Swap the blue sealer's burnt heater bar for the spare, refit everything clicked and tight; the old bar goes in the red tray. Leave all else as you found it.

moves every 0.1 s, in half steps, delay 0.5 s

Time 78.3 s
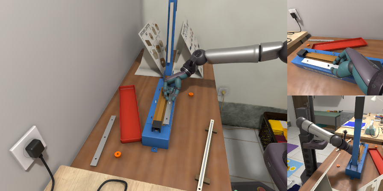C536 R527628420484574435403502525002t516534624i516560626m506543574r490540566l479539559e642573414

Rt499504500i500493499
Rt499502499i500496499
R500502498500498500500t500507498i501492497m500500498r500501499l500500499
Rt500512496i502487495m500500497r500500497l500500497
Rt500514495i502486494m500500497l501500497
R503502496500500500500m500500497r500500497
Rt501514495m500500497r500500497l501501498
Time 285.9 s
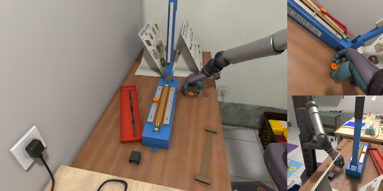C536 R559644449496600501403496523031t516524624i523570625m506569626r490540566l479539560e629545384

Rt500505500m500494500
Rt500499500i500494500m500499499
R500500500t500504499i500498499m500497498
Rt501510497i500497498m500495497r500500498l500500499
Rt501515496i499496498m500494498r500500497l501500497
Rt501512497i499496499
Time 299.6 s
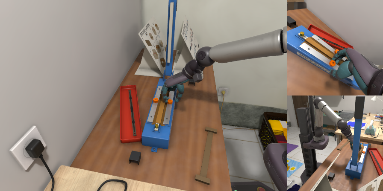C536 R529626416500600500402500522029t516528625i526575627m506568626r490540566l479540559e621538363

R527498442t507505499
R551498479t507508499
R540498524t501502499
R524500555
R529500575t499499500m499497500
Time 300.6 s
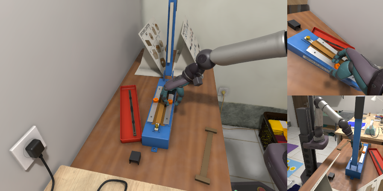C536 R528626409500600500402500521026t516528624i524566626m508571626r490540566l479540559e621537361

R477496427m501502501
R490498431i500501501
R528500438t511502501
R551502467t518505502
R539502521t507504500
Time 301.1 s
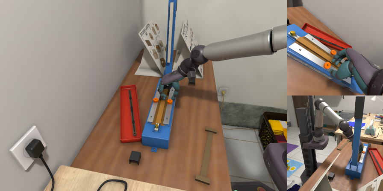C536 R524626419500600499402500522023t516527624i524566625m505564625r490540566l479540559e616540367

R524498557t500501500
R527500574m499498499
R518500581
R478500563t499499500m497491497
R459500537i497493498m499492497
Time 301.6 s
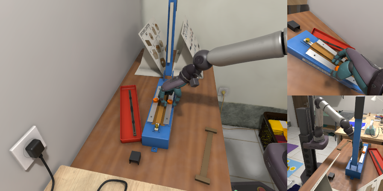C536 R526626407500600500402500522025t515527625i523567626m506566626r490540566l479540559e620537360

R465500479m500498500
R480500443i500499500m501501501
R477496429
R490498433m500501500
R528500438t511502501
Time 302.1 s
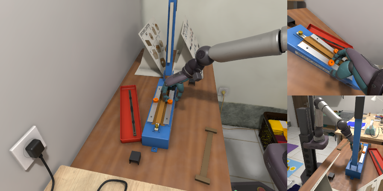C536 R529626418500600500402500522026t516528625i525571626m506567625r490540566l479540559e619538365

R549502464t519505501
R539500519t508505500
R524498557t500501500
R529500575
R518500581
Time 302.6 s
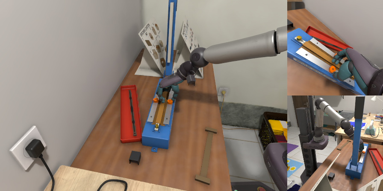C536 R523626412500600501403500523028t500523623i524566626m507566625r490540566l479540559e617538363

R478500563m498491498
R459500537m499492498
R465502481i498494499m500498500
R478500443i500499499m500501500
R477496429
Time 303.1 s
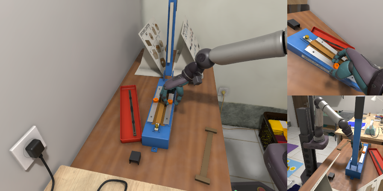C536 R528626412500600500402500521028t516528625i524567626m508574627r490540566l479540559e620537361

R488496431i500501500
R530498438t511502500
R549500464t519505501
R539500519
R522500559500492500500t501501500
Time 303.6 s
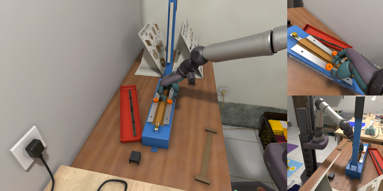C536 R524626416500600500403500522024t512527625i524566625m506565625r490540566l479540559e616539365

R524500580500480500500t498500500
R511500581502468500500m499496499
R467500555500460500500m499492498
R453502522500466500500i497492499m500495499
R474502473500476500500m500499500
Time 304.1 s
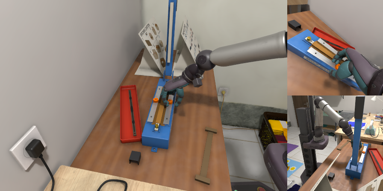C536 R528626407500600500402500522026t517527624i524567625m506569626r490540566l479540559e621537359

R508500455i500499500m500501500
R521498463
hold
R505500495
hold
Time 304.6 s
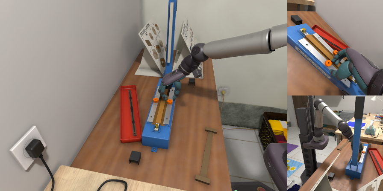C536 R525626419500600500400500501024t515527624i524567626m506565625r490540566l479540559e616541371

hold
Rt500505500i500494500m500496500
hold
Rt500505500i500494500m500496500
Rt500504499i500497499m500498499
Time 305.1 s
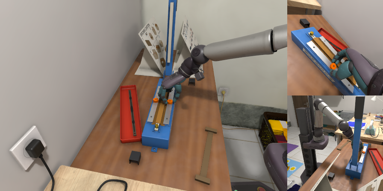C536 R526627413500600500400500496024t515527624i524566626m506566625r490540566l479540559e618540369

Rt501516495i499492497m500493497r500500498l500500499
Rt503526490i498487495m499489495r500500497l500500497
Rt503529488i497486494m499487494
Rt503529488i497485494m499486494r500500497
Rr500500497l501501498
Rl501501498
Ri497485495r500500497l500501498
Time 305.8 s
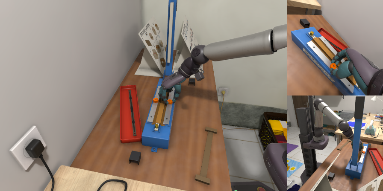C536 R526627413500600500400500496017t515531624i524561625m507563625r490540565l479540558e618540369

hold
Rr500501497l500500498
R500498500500514500500
R500498500500540500500r500501498l500501498
R502498500500564500500
R502498500500578500500r499501499
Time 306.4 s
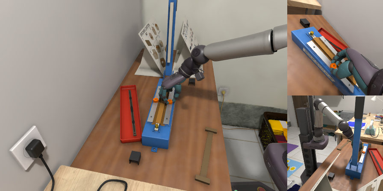C536 R526627413500600500400500496015t515532624i524561625m506562624r490540560l479541554e618540369

R502498502500582500500
R502498502500584500500
R501498504502576500500t512528489m499485494r500501499l500500499
R503496505502558500500
R505496505502544500500t516528489i497489495m499484493r500501499
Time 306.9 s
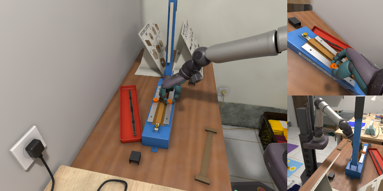C536 R526627413501600500402501519014t512532624i524560625m506563625r490541557l478542552e618539365

R505496507502534500500
R502498500500492500500t517528488
hold
R504498503t519528488
hold
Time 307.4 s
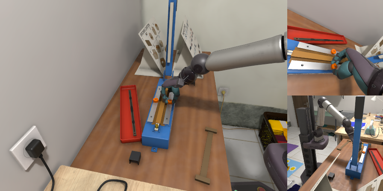C536 R526627412500600499423501564013t506533623i524557625m506564625r490542556l478542551e614537352

Rt518528488i496487495
Rt511518494i498492497m500490496
R503496505t502503499i500499499m500498499
R505494507t500499500i501502500m500502500
Rt500497500i500504500m500504500
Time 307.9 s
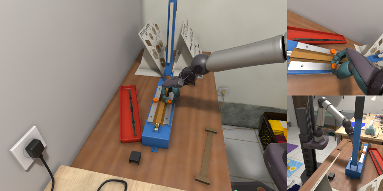C536 R526627412500600499423500563013t509533623i525558625m506564625r490543556l478542551e614537352

Rt502493500i500509500m500507500r500499501l500499501
Rt505493500i499509500m500505500r500497503
Ri499507500m500502500r500498506l501498505
Rt504498501i499503501r500499504l501499504
Ri499500500r500500503l501499506
Rt502501500r500500502
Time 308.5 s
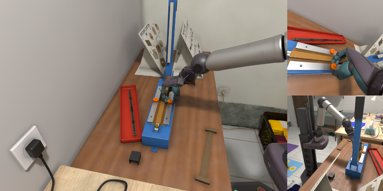C536 R526626413500600499423500563020t508529624i525562625m506566625r490543556l478542551e614537352

R502498498t501497500i500503500m500504500r500500502l500499504
R501484496t501494500i500506500m500506500r500500502l500500502
R498466489502498500500i500506500r500500502
R482456464502492500500r500500502
R466460433502486502500r500500502
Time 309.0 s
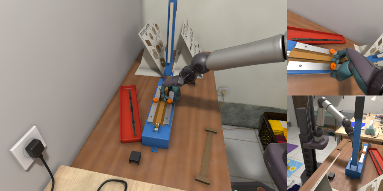C536 R526626413500600499423501564031t514523624i524570625m506570625r490540561l478540557e614537352

R446472405500480502500
R438482393500476502500
R433492388500476502500
R432498386502476502500
R432502386502476502500
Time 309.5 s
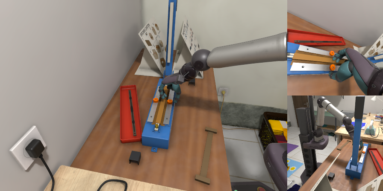C536 R524621410500600500421500562043t515518624i524576625m506576625r490540565l478539559e616536351

R430506385502476502500
R431512388500476502500
R431516390500476502500
R433526392500476502500
R436532397502476502500
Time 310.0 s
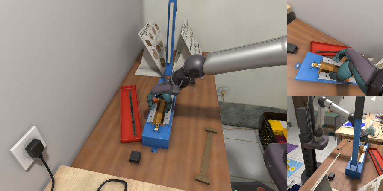C536 R511619388499600501412499548043t515518624i524576625m506576625r490540566l478539559e615536347

R444542408502480502500
R453550424500482502500
R467554447500488502500
R481552470
R492538486
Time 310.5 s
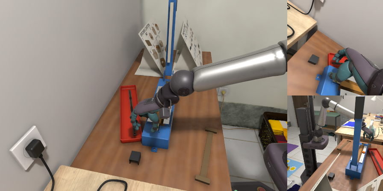C536 R496622365498600501405498532043t515518624i524576625m506576625r490540566l478539559e607539345

R500522498
hold
hold
hold
hold
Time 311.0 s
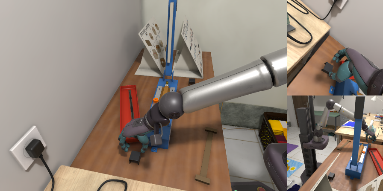C536 R488633352497600501403497523043t515518624i524576625m506576625r490540566l478539559e597543343

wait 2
R502512498
R502526498
R502538498
R502538498
R502530500
R502520500
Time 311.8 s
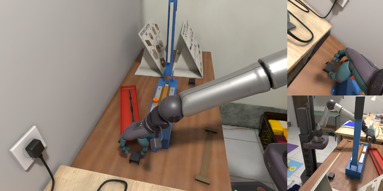C536 R488635352497600501403496523043t515518624i524576625m506576625r490540566l478539559e596543342

R502510502
hold
hold
hold
Rt500505500i500495500m500495500
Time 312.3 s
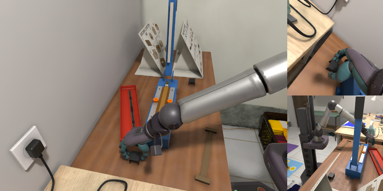C536 R488641351497600501403497523043t515518624i524576625m506576625r490540566l478539559e593545342

hold
Rt500505500
Rt500504500i500496500m500495500
Rt500504500i500496500
Rt500499500i500496500m500498500
Rt500505499i500499500
Rt501514497i499496499m500495498r500500498l501500498
